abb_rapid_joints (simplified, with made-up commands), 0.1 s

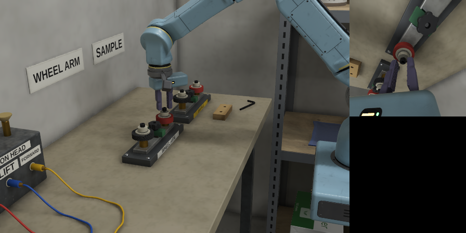R joints -9 36 1 88 -18 65 37, 613 92 944, 1 0 -100, 70 71 1, 21. Torso joints 468. Camera 190 1119 1337, 33 -87 -36, -94 -34 -3
MoveAbsJ [-8.8,35.9,0.9,88.0,-18.2,65.2,36.5], v10, fine, tool0;
g_MoveTo 20.6;
Set_torso [467.8];

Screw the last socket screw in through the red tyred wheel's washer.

MoveAbsJ [-3.6,35.7,9.5,88.9,-24.4,65.1,13.3], v400, fine, tool0;
